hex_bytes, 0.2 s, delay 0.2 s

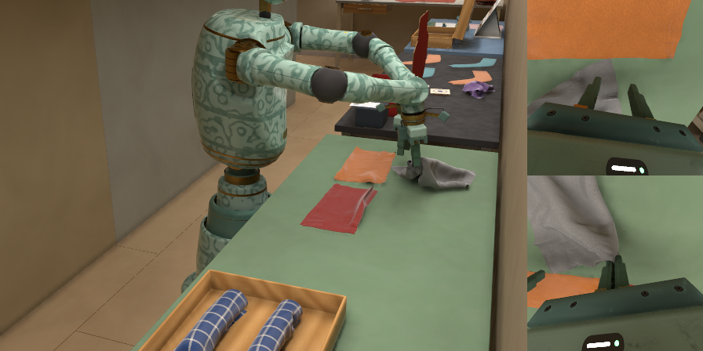R 442 619 1625, 15 99 0, 0 0 -100, 2. L 452 650 1825, 1 100 1, 52 -1 85, 49. Base. Camera 1512, 0 38 93, 100 0 0

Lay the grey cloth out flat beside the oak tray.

800800800800800800FF07F87DE8248018018398ED800800800
